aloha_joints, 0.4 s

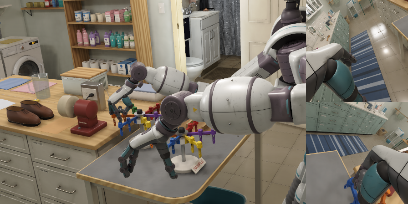R joints 54 12 -25 81 30 -80 -1, 839 -74 197, -1 1 -100, 90 43 0, 0, tips 30 54 100, 26 59 153, 9 55 93. L joints 84 113 -80 123 84 -46 15, 423 601 334, 0 0 -100, -100 0 0, 119, tips 21 14 152, 30 -130 154, 6 -130 154. Torso joints 553. Base. Camera 2 1582 952, 35 -87 -35, -94 -33 -9
[1.464, 1.972, -1.398, 2.148, 1.461, -0.803, 0.253, 1.00, 0.021, 0.014, 0.152, 0.030, -0.130, 0.154, 0.006, -0.130, 0.154, 0.949, 0.216, -0.434, 1.413, 0.525, -1.394, -0.011, 0.00, 0.030, 0.054, 0.100, 0.026, 0.059, 0.153, 0.009, 0.055, 0.093, 0.553, 0.000, 0.000, 0.000]

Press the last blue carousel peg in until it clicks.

[1.464, 1.971, -1.397, 2.147, 1.460, -0.804, 0.254, 1.00, 0.021, 0.014, 0.152, 0.030, -0.130, 0.154, 0.006, -0.130, 0.154, 0.964, 0.215, -0.433, 1.416, 0.528, -1.415, -0.008, 0.00, 0.030, 0.055, 0.099, 0.026, 0.060, 0.154, 0.009, 0.055, 0.093, 0.554, 0.000, 0.000, 0.000]
